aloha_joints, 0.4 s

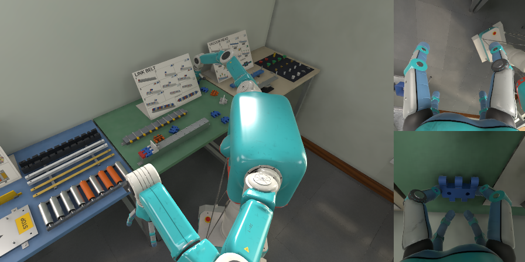R joints 50 90 -88 46 125 -44 -46, 382 -824 26, 27 -24 -93, 96 12 25, 54, tips 0 -47 123, 43 0 123, 0 21 119, -21 0 119. L joints 91 92 -70 118 -68 95 -27, 368 363 251, 0 0 -100, 27 -96 0, 126, tips 0 73 123, 73 0 123, 0 -73 123, -73 0 123. Torso joints 444. Base. Camera 214 666 951, 6 -71 -70, -99 -10 2
[1.597, 1.614, -1.218, 2.062, -1.188, 1.666, -0.469, 1.00, 0.000, 0.073, 0.123, 0.073, 0.000, 0.123, 0.000, -0.073, 0.123, -0.073, 0.000, 0.123, 0.879, 1.572, -1.539, 0.805, 2.182, -0.775, -0.795, 0.43, 0.000, -0.047, 0.123, 0.043, 0.000, 0.123, 0.000, 0.021, 0.119, -0.021, 0.000, 0.119, 0.444, 0.000, 0.000, 0.000]

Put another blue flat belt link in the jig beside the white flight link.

[1.597, 1.614, -1.218, 2.062, -1.188, 1.666, -0.469, 1.00, 0.000, 0.073, 0.123, 0.073, 0.000, 0.123, 0.000, -0.073, 0.123, -0.073, 0.000, 0.123, 0.879, 1.572, -1.539, 0.805, 2.181, -0.775, -0.795, 0.18, 0.000, -0.016, 0.115, 0.001, 0.000, 0.107, 0.000, -0.007, 0.103, 0.007, 0.000, 0.103, 0.444, 0.000, 0.000, 0.000]
